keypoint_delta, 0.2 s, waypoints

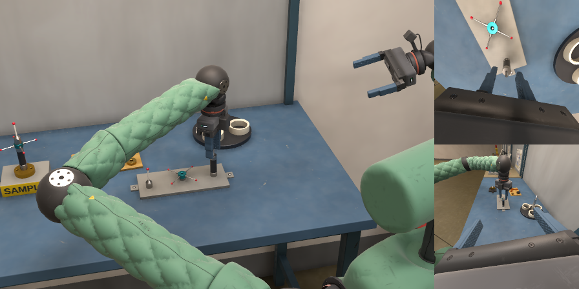R 386 722 1438, -96 28 -9, -16 -26 95, 110. L -23 904 1378, 0 100 0, 37 0 93, 40. Camera 1863, -1 54 84, 100 1 0

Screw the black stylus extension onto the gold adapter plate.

R500500500 L500526499500499501500499501
